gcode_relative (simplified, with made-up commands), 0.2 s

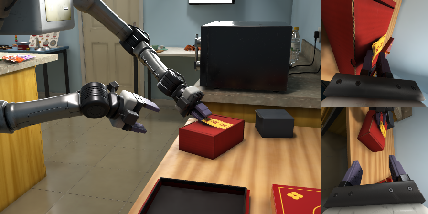R 347 -63 147, 74 53 -42, 51 -2 86, 65. L 524 120 100, 70 -48 -53, 44 -30 85, 15. Base. Camera 454 -1043 453, -7 96 -27, 100 7 0

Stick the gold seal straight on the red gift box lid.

T2 G91 G1 X-15.7 Y10.8 Z5.8
